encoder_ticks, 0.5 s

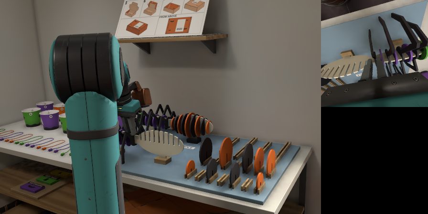R joints -37 -3 106 -10 65 39, 566 341 119, 26 1 -97, -3 100 0, 12. Camera -346 -433 475, 80 56 -22, 56 -83 -6
1625,2014,3253,1939,2786,2488,12

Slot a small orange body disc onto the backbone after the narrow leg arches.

1694,1948,3262,1959,2833,2406,12
